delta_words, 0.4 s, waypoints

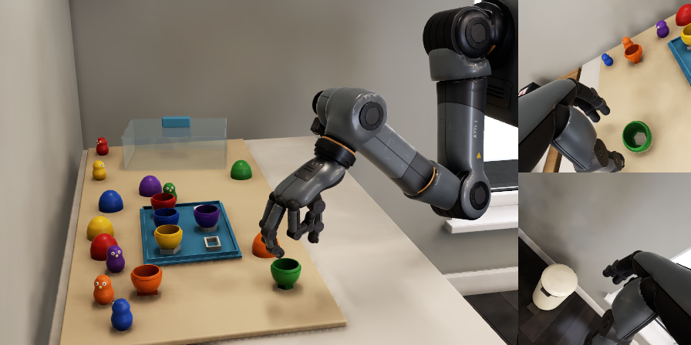R 609 395 1735, 0 100 0, -36 0 93, 96, tips 17 -13 122, 29 106 123, 6 107 125, -18 107 121. L 52 461 955, 0 100 0, 83 0 56, 57, tips 17 -10 124, 27 -83 125, 6 -83 125, -13 -40 66. Base. Camera 1386, 0 34 94, 100 1 0

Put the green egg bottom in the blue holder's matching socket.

R left 1 down 1 away 1 tipaway 0t500500500i500500500r500500500 L left 13 down 44 away 20 ccw 3 open 1t500501500i500500500m500500500r500500499
